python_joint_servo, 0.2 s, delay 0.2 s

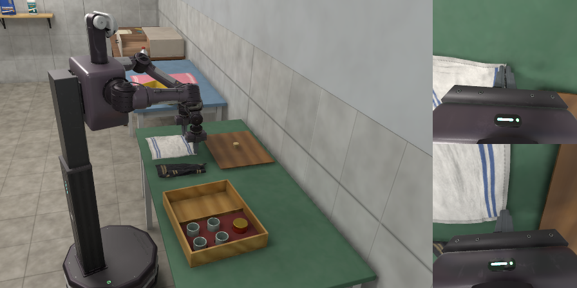R joints 85 5 -122 65 -58 8 -104, 526 -37 14, 0 0 -100, 98 -22 0, 0. L joints 86 19 -126 62 -55 14 35, 574 185 14, 0 0 -100, 98 -22 0, 2. Torso joints 780. Base. Camera -382 -1552 1027, 50 72 -48, 84 -55 5
right.servo_j([1.481, 0.079, -2.126, 1.128, -1.021, 0.147, -1.807])
right.gripper.move(0.000)
left.servo_j([1.509, 0.335, -2.193, 1.076, -0.961, 0.237, 0.616])
left.gripper.move(0.002)
torso.move(0.780)
base.move(0.000, 0.000, 0.000)

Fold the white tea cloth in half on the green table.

right.servo_j([1.488, 0.089, -2.122, 1.146, -1.019, 0.138, -1.802])
right.gripper.move(0.038)
left.servo_j([1.507, 0.335, -2.194, 1.075, -0.959, 0.235, 0.617])
left.gripper.move(0.000)
